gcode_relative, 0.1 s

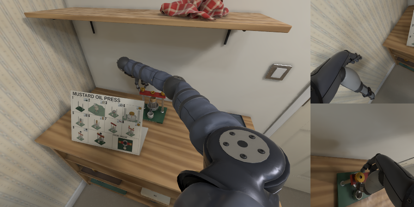R 645 -515 199, 0 0 -100, -14 -99 0, 20, tips 13 22 124, 15 70 125, 6 45 63, -10 43 56, -22 42 51. L 557 253 428, 0 0 -100, -100 0 0, 96, tips 15 12 123, 21 -106 124, 4 -106 125, -13 -107 122, -28 -104 102. Base. Head -47 41. Camera 108 -62 669, 51 -55 -66, -73 -68 0

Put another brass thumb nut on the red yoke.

T1 G91 G1 X-0.3 Y0.2 Z4.4 A0.0 B0.0 C0.0 S23.5
T1 M100 (thumb) 1.7 0.0 0.1
T1 M100 (middle) 0.0 -1.0 3.1
T1 M100 (ring) 0.0 -0.5 1.1
T1 M100 (little) 0.5 -1.5 1.6
